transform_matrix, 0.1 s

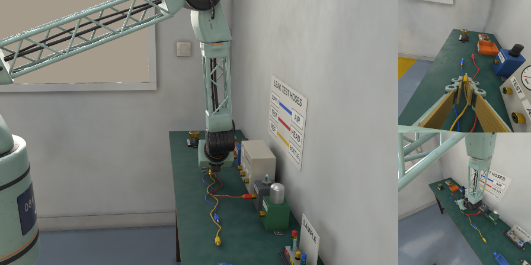R 701 440 38, 1 76 -65, 100 -2 0, 14. Base. Camera 506 -1045 708, 9 94 -32, 100 -10 1
matrix: 0.016 1.000 0.012 0.701 0.648 -0.020 0.761 0.440 0.761 -0.005 -0.649 0.038; gripper: 0.014
base: 0.000 0.000 0.000

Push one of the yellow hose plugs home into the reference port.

matrix: 0.017 1.000 0.016 0.701 0.650 -0.023 0.759 0.440 0.759 -0.003 -0.651 0.031
